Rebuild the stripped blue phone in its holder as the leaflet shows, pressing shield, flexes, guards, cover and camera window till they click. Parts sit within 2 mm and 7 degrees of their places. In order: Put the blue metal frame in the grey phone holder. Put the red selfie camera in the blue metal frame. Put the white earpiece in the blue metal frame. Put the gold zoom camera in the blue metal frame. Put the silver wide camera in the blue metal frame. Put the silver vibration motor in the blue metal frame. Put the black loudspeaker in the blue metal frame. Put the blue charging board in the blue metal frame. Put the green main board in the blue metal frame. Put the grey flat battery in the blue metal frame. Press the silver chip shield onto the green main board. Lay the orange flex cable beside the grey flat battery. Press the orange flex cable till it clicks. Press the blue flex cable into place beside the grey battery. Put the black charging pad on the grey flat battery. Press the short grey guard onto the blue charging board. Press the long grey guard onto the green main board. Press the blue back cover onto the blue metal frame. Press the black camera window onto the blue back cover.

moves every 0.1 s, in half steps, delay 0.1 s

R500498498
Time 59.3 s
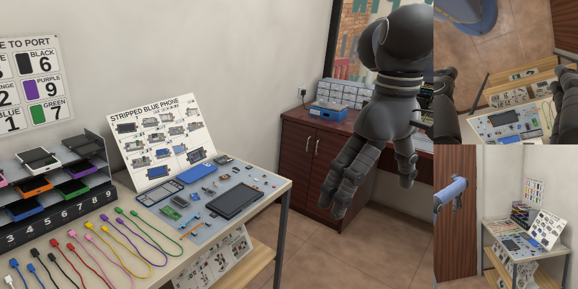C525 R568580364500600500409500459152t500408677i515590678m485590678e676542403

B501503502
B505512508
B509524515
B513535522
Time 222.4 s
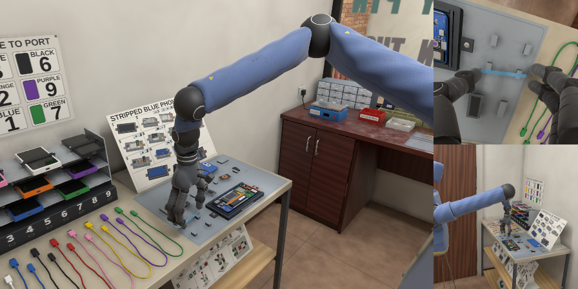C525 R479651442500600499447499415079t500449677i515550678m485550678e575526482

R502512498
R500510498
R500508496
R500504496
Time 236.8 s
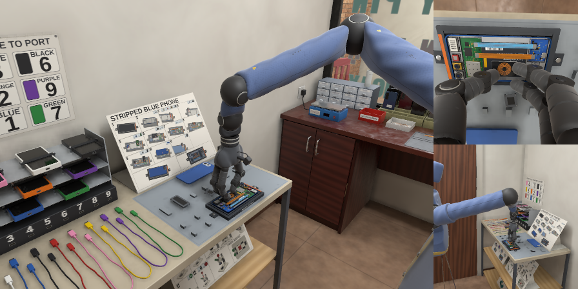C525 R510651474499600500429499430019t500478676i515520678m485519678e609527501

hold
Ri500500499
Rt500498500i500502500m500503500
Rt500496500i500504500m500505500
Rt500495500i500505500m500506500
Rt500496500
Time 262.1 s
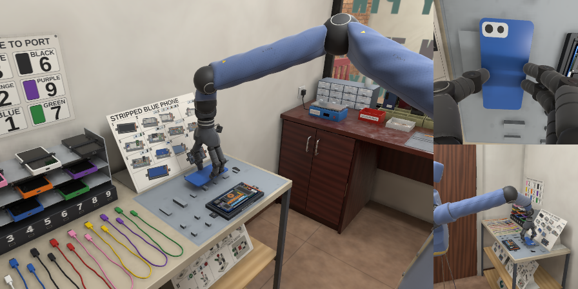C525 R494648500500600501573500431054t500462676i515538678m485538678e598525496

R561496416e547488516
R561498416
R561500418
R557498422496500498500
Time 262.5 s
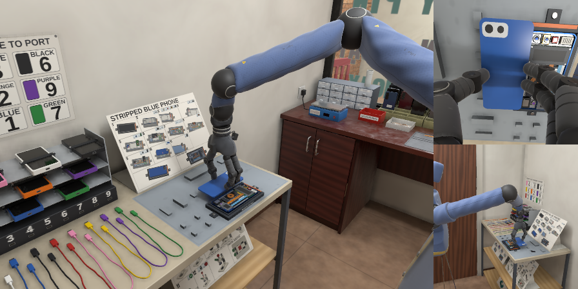C525 R507648483500600501573501431054t500462676i515538678m485538678e608522499

R551498430
R538500447e518498505
R523500467
R511498484
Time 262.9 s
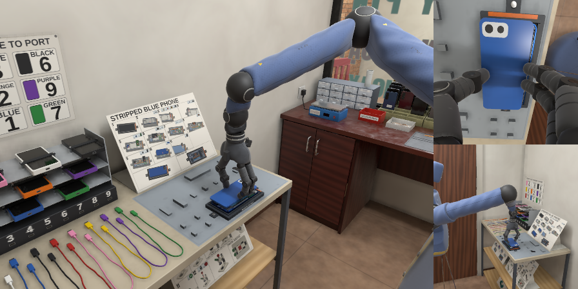C525 R516648472501600500573500431054t500462676i515538678m485538678e613521500

R502498492
hold
hold
R500502498
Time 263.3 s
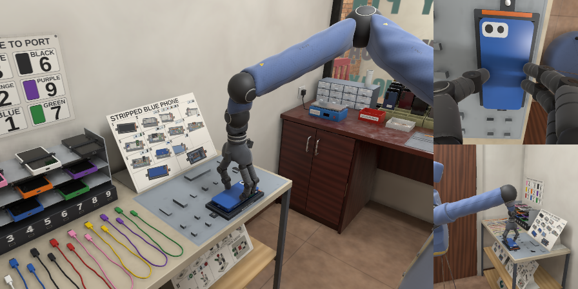C525 R516648471501600499573499431054t500462676i515538678m485538678e613521500

R500506496
R500506496
R498504498
R498502498
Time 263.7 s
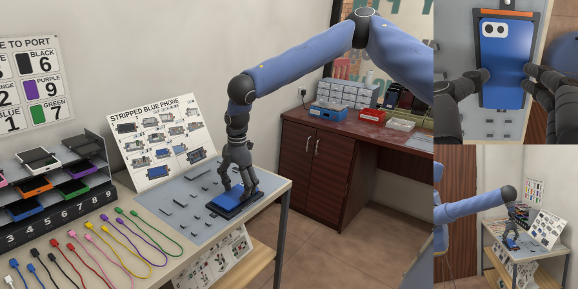C525 R516650471501600499573499431054t500462676i515538678m485538678e612522500

R500500498
R500500496
hold
R500502496
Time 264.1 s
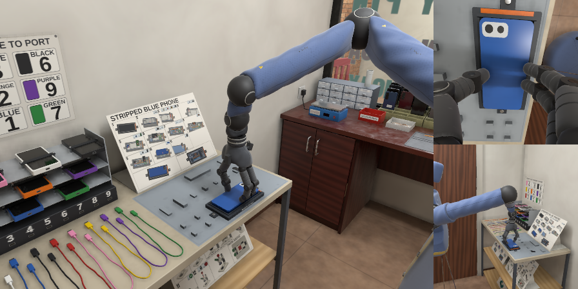C525 R516650471501600500573499431054t500462676i515538678m485538678e612523500

R500506498
R500510498
R500514498
R500518498
R500522498
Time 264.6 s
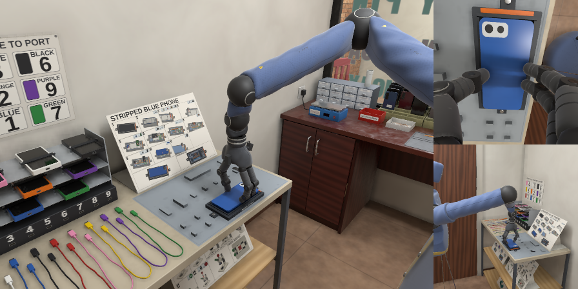C525 R516651471501600499573499431054t500462676i515538678m485538678e612523501

R500522496
R500522496
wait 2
R500512496t500507499i500494499m500494499
R500502496t500502500i500498500m500498500
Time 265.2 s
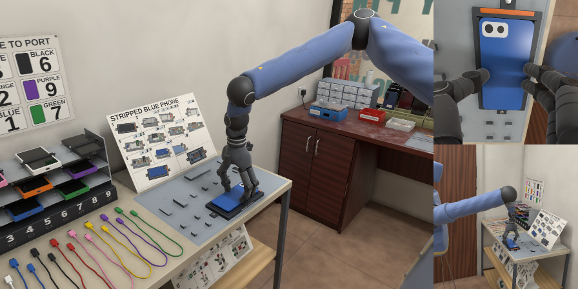C525 R516651471502600499573498431054t500461676i515538678m485538678e612524501

R500498496t500498500i500502500m500502500
R500496496t500496500i500503500m500503500
R500494496t500495501i500503500m500503500
R500492496t500495501
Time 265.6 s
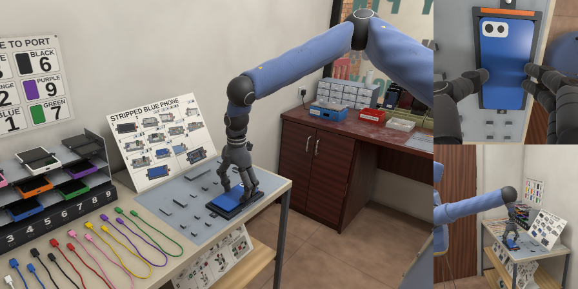C525 R516651471501600499573499431059t500459676i515540678m485540678e612523501

R500490498t500498501
R500488498
R500490498t500501500
hold
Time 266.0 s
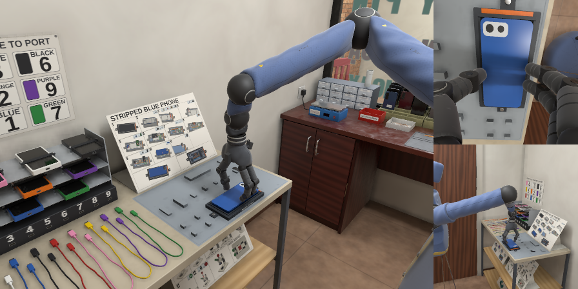C525 R516649471501600499573499431062t500457677i515541678m485541678e613522500

hold
R500494498t500504500i500496500m500496500
R500490500t500512500i500488500m500488500
R502488510500502500500t500512500
R501488524500506500500t500513500i500488500m500488500
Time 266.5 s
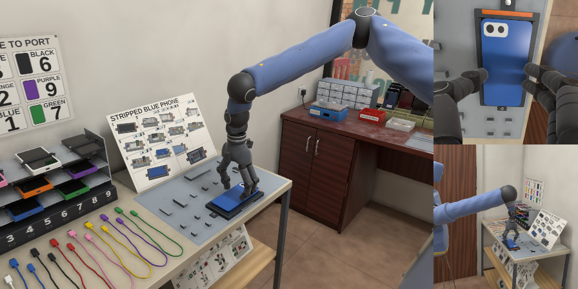C525 R516648472501600499573499431048t500464677i515534678m485534678e614522500

R502492550500512500500t500502499i500499500m500500501e512502504
R501496572500516498500t500509498i500494499m500494499
R503498586498520498500t500504500i500497500m500497500
R502498592498522496500i500496500m500495500
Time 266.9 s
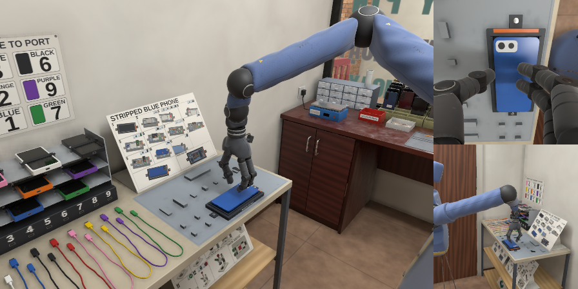C525 R516647484502600499566498425031t500474676i515527678m485527678e617523502

R502498594498522496500t500499500i500500501m500499500
R502496594500520498500t500511496i500491497m500491497e500510504
R502498592500520498500t500501500i500497500m500498500
R502498594500522498500t500506499i500495499m500495499
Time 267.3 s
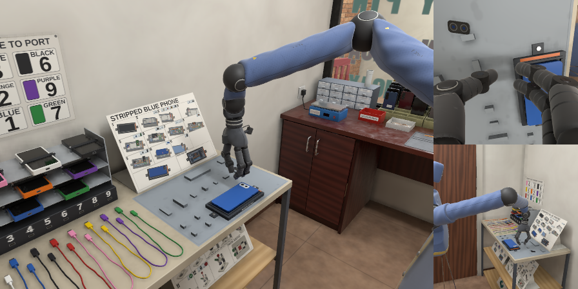C525 R517647505504600496553494415019t500480674i515521677m485521677e617525503

R502504588500520498500t500495502i500502501m500502501
R503508578500518498500i500502501m500501501
R502512556502512498500i500502501m500502501
R501512532502508498500
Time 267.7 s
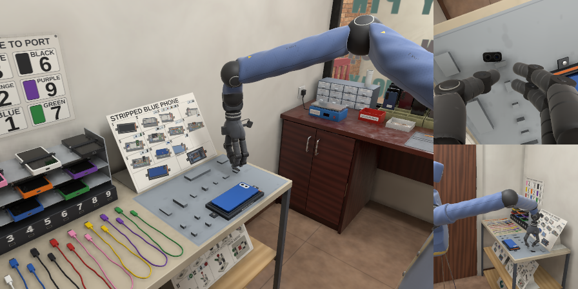C525 R517648523505600493540492409022t500477676i515522678m485521678e615529504

R500512512
R500508500
R500502496
hold
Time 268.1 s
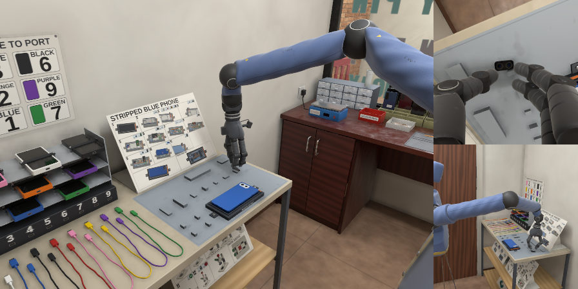C525 R517651526505600494538492408023t500476676i515522678m485522678e614531504

R500498498
hold
hold
R498496494504492504500
R496498492506484506500
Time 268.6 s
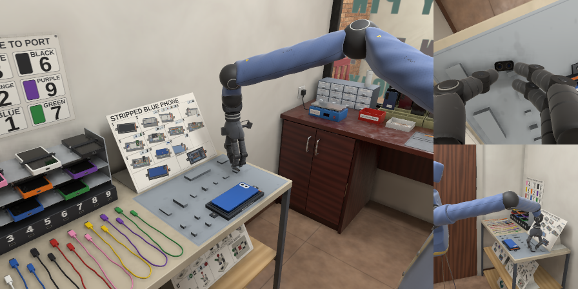C525 R517651526504600495540494409023t500476676i515522678m485522678e615530504

R498504490508480506500
R498514492508482506500
R500516494504488504500
R500516496e496510502
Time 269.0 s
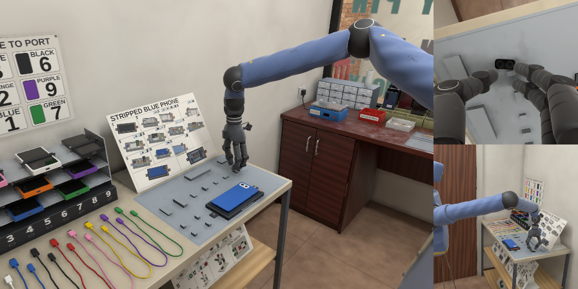C525 R516654525501600500551499414023t500476676i515522678m485522678e618531505

R500510498
R500504498
R500500496
R500500496
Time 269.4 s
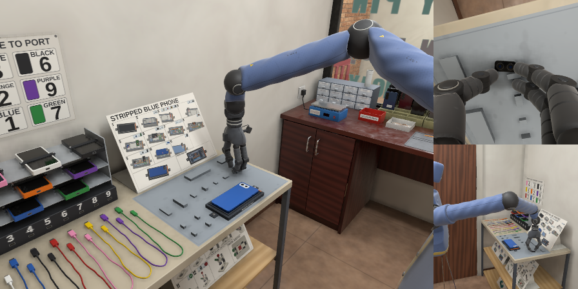C525 R516656525501600500552499414023t500476676i515522678m485522678e618531505

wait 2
Rt500504500i500495500m500496500
hold
Rt500504500i500495500m500496500
Rt500499500i500499500m500500501
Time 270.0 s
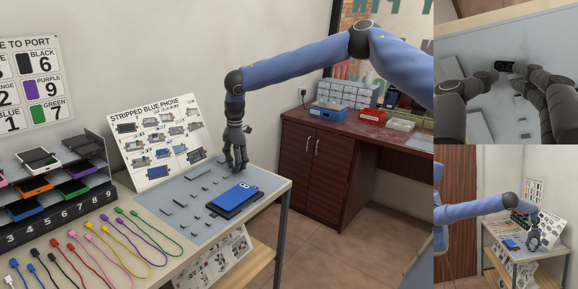C525 R516656525500600500552499414017t500479676i515518678m485519678e618531505

Rt500503499i500498499m500498499
Rt500505499i500496499m500496499
Rt500504499i500498499m500498499
Rt500503499
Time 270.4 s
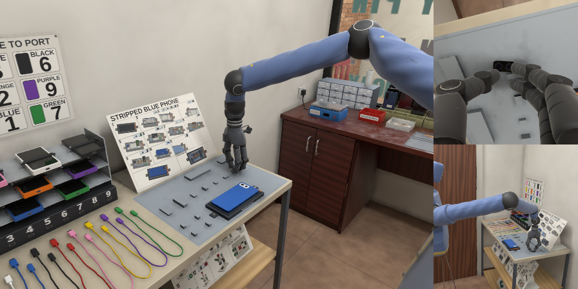C525 R516656525500600500552499414015t500480676i515518678m485516677e618531505

Rt500502499
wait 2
R500492498
R500486498
R498482498
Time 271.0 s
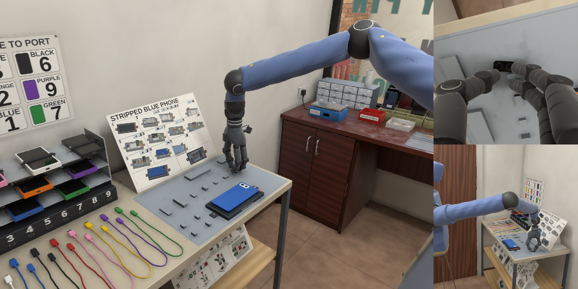C525 R516655525500600500552499414015t500480676i515518678m485516677e618530505

R500482496
R500482496
R500482496
R502478490500496500500
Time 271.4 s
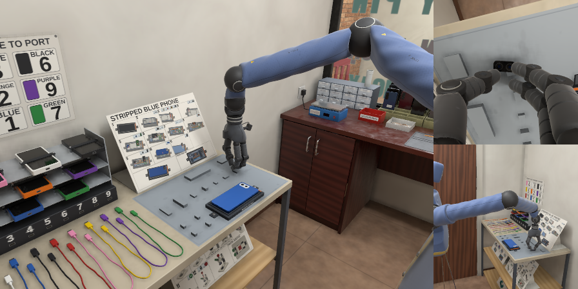C525 R516652525500600500552499414015t500480676i515518678m485516677e618529505

R507474480500492500500
R511476464500484500500
R516486449500476500500
R518500443500472500500
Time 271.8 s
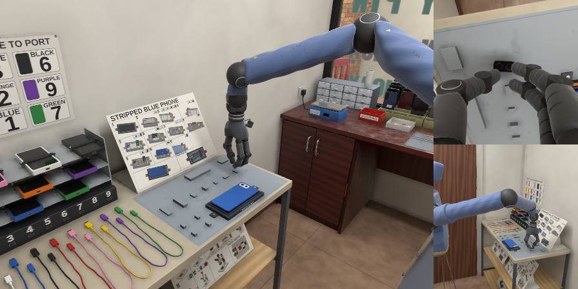C525 R519648518500600500561500421015t500480676i515518678m485516677e622525504

R518512447500474500500e510494500
R514518461500480500500e502502502
R507518472498486500500
R505516486
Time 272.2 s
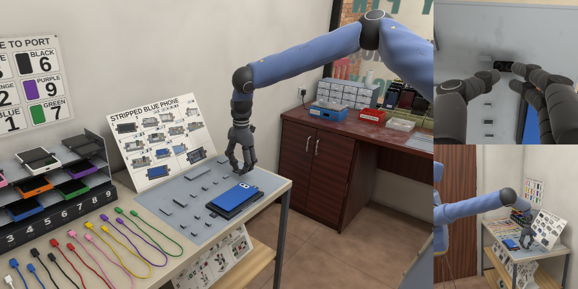C525 R522652510500600500573500431015t500480676i515518678m485516677e624524505

R502510494
R500502498
hold
hold
hold
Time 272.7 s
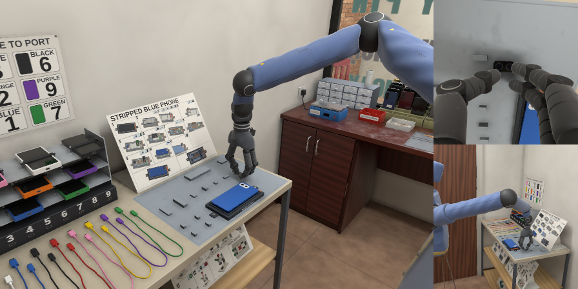C525 R522653510500600499573499432015t500480676i515518678m485516677e624526505

hold
R500502496502500500500
R500506496
R500506498
R500504498
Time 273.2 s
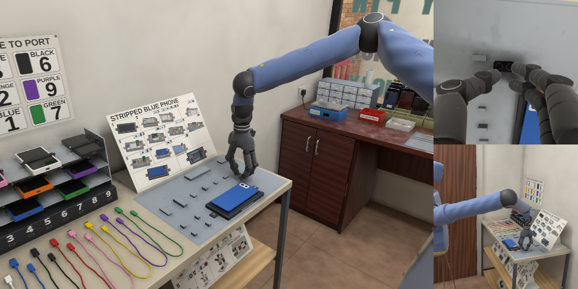C525 R522655510500600500573500432015t500480676i515518678m485516677e624526505

R500502498
R500502496
hold
hold
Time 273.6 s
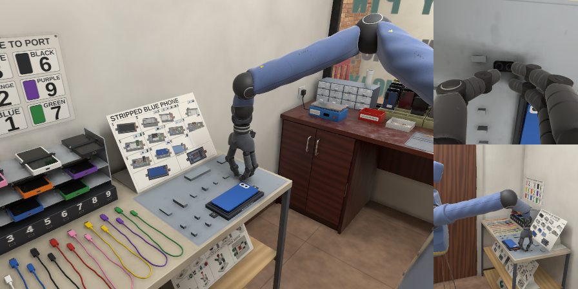C525 R522656510500600500573500432015t500480676i515518678m485516677e624527505

hold
Ri500498499m500501500
Rt500499500i500501500m500503501
Rt500497500i500503500m500505501
Rt500496501i500504501m500505501
Ri500503500
hold
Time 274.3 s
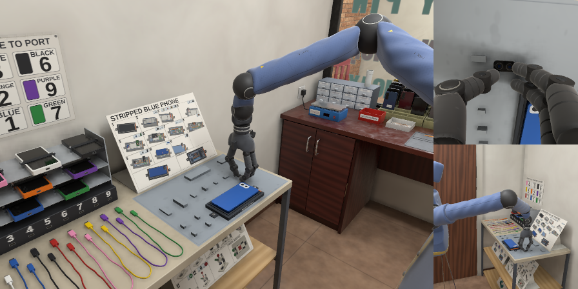C525 R522656510500600500573500432021t500477677i515521678m485521678e624527505

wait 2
R500496498
R500494498
R500492498
R500490498
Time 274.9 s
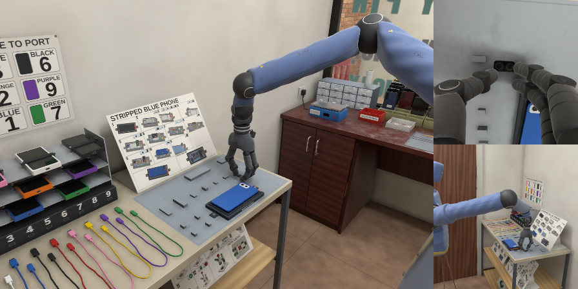C525 R522655510500600500573500432023t500477677i515522678m485522678e624527505

R498490498
hold
hold
hold
R502490496
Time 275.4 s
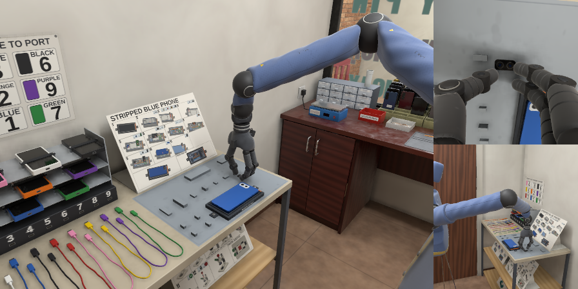C525 R522654510500600500573500432023t500477677i515522678m485522678e624526505

R502484498500502498500
R500482502500516498500
R500484506498526498500
R502490504498520500500
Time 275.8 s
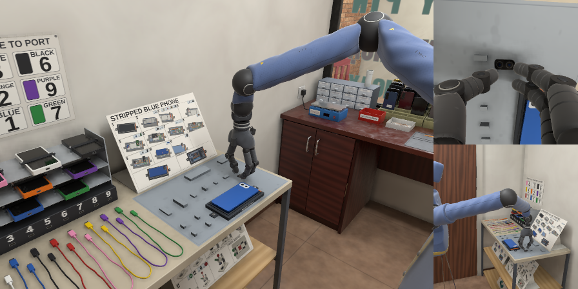C525 R522652510501600500568499426023t500477677i515522678m485522678e624526505

hold
hold
R498496496
hold
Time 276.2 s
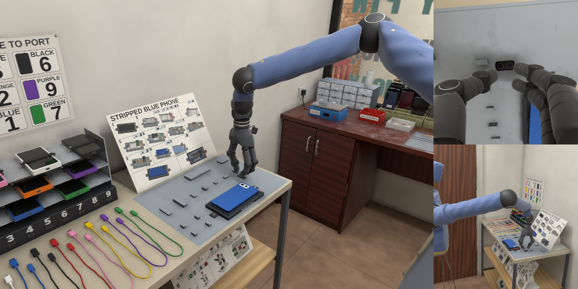C525 R522651511501600499563499422023t500477677i515522678m485522678e625526505

hold
R500506496502500500500
R500514496
R500516496
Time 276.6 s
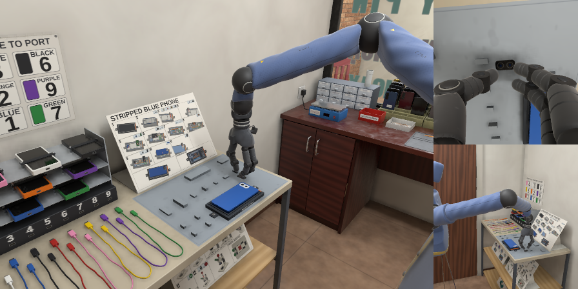C525 R522652511501600499563499422023t500477677i515522678m485522678e624527505

R500514498e494508502
R500510498
R500506496
hold
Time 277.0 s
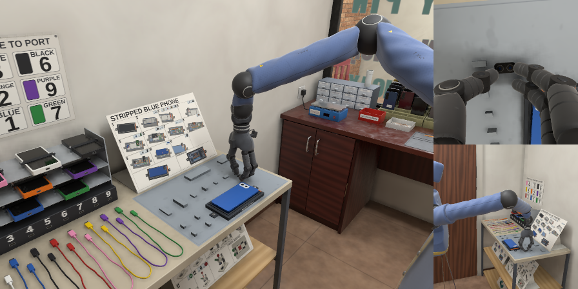C525 R522656511501600499563499422023t500477677i515522678m485522678e623528506

R500500498
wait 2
Rt500505500i500496500m500496500
Rm500495500
Rt500505500i500495500m500495500
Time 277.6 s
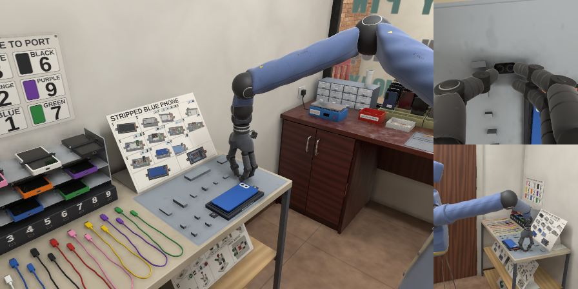C525 R522656511500600500563499422019t500479677i515520678m485520678e624528506

Rt500501499i500500499m500499499
Rt500503498i500498499m500499499
Rt500504498i500497499m500499499
hold
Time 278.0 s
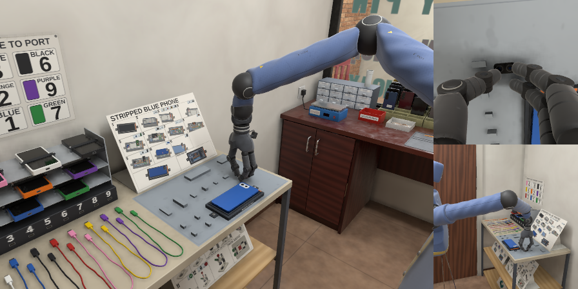C525 R522656511501600500563499422015t500481676i515519678m485517677e624528506

hold
R500492498
R500484496
R501474484
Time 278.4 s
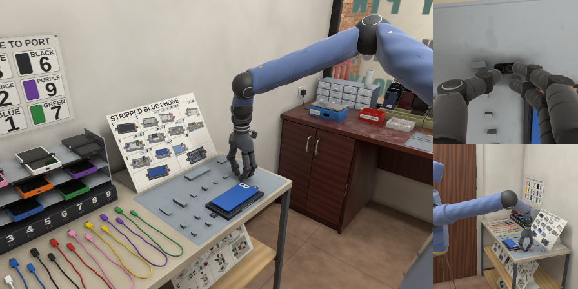C525 R522655511501600500563499422014t500482676i515520678m485516677e624527506

R501468468
R500466442502502500500
R499466422
R502476412500502500500
